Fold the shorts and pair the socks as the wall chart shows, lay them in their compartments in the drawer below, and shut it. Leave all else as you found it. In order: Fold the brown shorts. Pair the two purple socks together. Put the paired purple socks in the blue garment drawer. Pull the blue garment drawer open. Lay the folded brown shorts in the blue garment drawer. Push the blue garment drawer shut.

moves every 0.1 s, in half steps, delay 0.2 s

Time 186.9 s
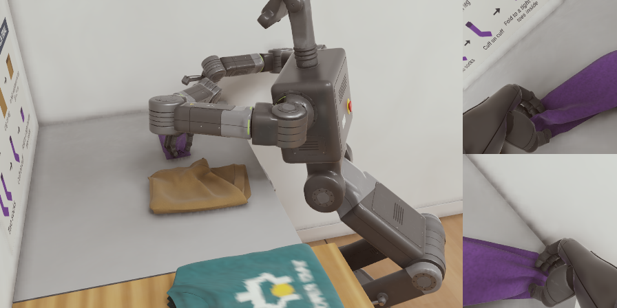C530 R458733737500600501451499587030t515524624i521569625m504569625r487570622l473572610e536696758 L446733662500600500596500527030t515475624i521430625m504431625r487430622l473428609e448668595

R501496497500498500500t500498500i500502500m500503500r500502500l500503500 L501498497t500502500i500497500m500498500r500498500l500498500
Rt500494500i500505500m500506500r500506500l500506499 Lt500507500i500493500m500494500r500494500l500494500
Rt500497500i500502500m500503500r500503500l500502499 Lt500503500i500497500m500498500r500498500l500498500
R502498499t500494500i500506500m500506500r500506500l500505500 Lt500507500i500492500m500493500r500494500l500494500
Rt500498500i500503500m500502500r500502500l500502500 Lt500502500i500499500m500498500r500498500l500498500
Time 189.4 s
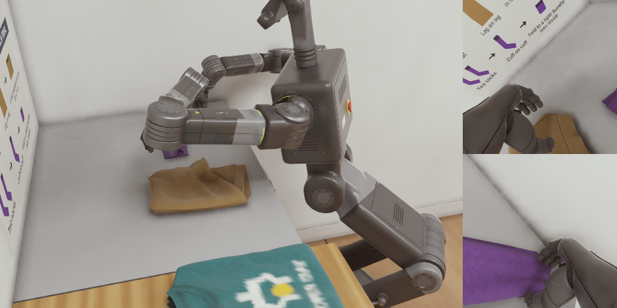C530 R458732737500600501450499587060t515509624i521584625m504584625r487585622l472587609e536696758 L437705619500600500600500506056t515489624i521417625m504417625r487417622l472415609e456652541

L479494407500510500500
L479496412500510500500
L487496444
hold
hold
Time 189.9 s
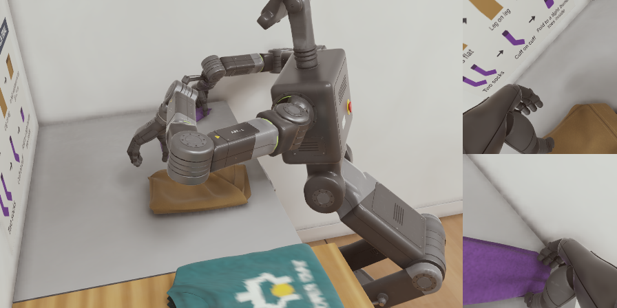C530 R458732737500600501450499587060t515509624i521584625m504584625r487585622l472587609e536696758 L432704597500600501600500497056t515489624i521417625m504417625r487417622l472415609e471660518

hold
hold
L503498498
R502498499
R501502502
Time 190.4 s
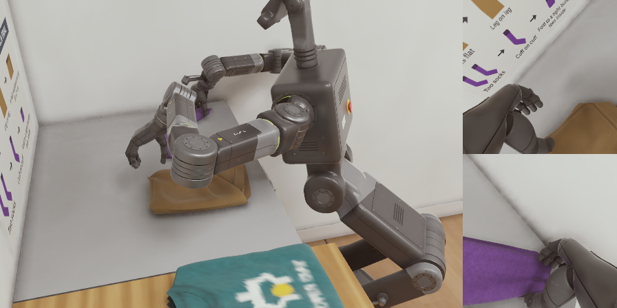C530 R458732737500600501450499587060t515509624i521584625m504584625r487585622l472587609e536696758 L432704598500600500600500497056t515489624i521417625m504417625r487417622l472415609e471660518

R501506502
R502506499
R502506499
R502506499i500500501m500500501
R502506499t500504500i500498500r500495500l500495500
